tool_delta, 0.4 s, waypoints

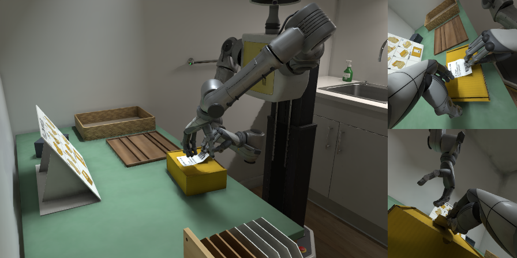R 44 484 1149, -80 49 -34, -45 -87 -19, 0, tips 18 44 132, 25 53 135, 9 56 135, -11 46 129. L 30 449 1045, 18 97 -16, 72 -24 -66, 76, tips 11 -5 134, 25 -96 135, 6 -97 135, -11 -98 131. Base. Camera 1396, 0 33 95, 100 0 0

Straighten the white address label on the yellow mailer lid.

R500492500501500500500t494532484i494479489m496487492r500499500 L502494496500500500501t500500500i500500500m500500500r500500500 B500500500
